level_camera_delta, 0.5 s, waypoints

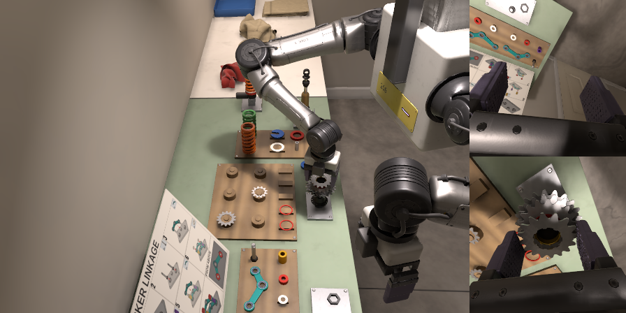R 208 914 971, 4 99 9, 91 0 -41, 68. L 203 607 424, 0 100 0, 19 0 -98, 94. Base. Camera 1040, -4 64 77, 100 6 0

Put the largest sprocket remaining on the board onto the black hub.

R500505501500501499488 L500500500 B500500500
